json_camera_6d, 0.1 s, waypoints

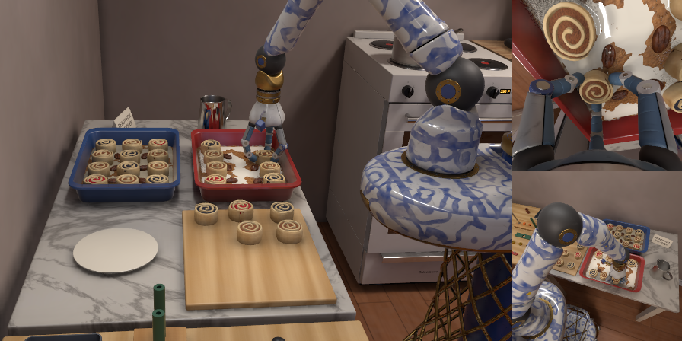R 23 -38 1527, -5 91 42, -75 -31 59, 43, tips 0 -30 146, 25 14 146, -26 15 146. Base. Camera 631, 5 -91 -41
{"arm": {"position": [0.023, -0.038, 1.527], "rotation": [-0.662, 0.285, -0.693, -0.748, -0.311, 0.587], "gripper": 0.043, "thumb": [0.000, -0.030, 0.146], "index": [0.025, 0.014, 0.146], "middle": [-0.026, 0.015, 0.146]}, "base": [0.000, 0.000, 0.000]}

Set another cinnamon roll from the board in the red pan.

{"arm": {"position": [0.023, -0.038, 1.527], "rotation": [-0.669, 0.281, -0.688, -0.742, -0.306, 0.597], "gripper": 0.053, "thumb": [0.000, -0.035, 0.146], "index": [0.030, 0.018, 0.146], "middle": [-0.030, 0.017, 0.146]}, "base": [0.000, 0.000, 0.000]}
